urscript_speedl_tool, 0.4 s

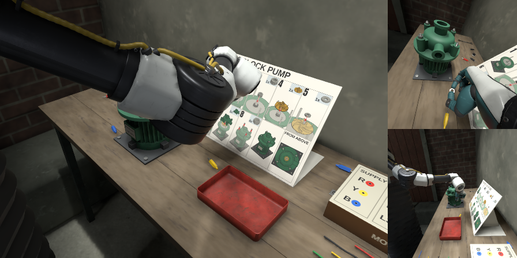R 7 461 692, -29 95 -12, -36 1 93, 2, tips 18 34 107, 18 57 107, 7 45 65, -10 42 58, -22 41 52. Base. Camera 592, -1 57 82, 100 1 0

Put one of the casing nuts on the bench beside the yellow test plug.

speedl(in_tool([-0.020, 0.020, 0.230, -0.35, 0.05, 0.99]), a=5)
rq_move(255)
set_thumb([0.001, 0.003, 0.000])
set_index([0.001, -0.003, -0.002])
set_middle([0.000, 0.000, -0.002])
set_ring([0.000, 0.001, -0.003])
set_little([0.000, 0.000, 0.000])
set_base([0.000, 0.000, 0.000])
